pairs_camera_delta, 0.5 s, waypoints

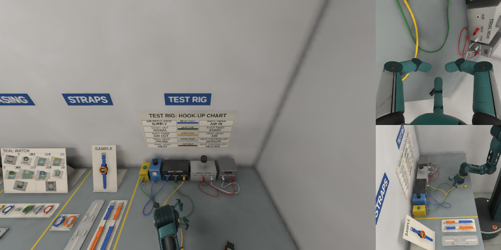R -31 464 649, 48 39 79, 78 -60 -18, 31, tips 0 -24 137, 20 12 137, -20 12 137. Base. Head 0 33. Camera 1640, 0 -84 -55

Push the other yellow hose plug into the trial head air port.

position x=-1 y=+56 z=-57 rotation rx=-6.9 ry=+22.1 rz=+24.5 grip=+1 thumb thumb_x=+0 thumb_y=+0 thumb_z=+0 index index_x=+0 index_y=+0 index_z=+1 middle middle_x=+0 middle_y=+0 middle_z=+0 | base forward=+0 left=+0 turn_left=+0.0
